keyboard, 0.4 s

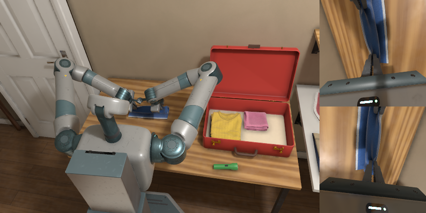R -135 1234 1183, 9 88 47, 16 -48 86, 7. L -303 1235 1206, 8 88 47, -16 48 -86, 5. Base. Camera 2050, -8 72 69, 99 11 0

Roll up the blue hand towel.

R> a3 f16 s23 i12 l2 x2 L> a4 f15 s23 i12 l2 x5
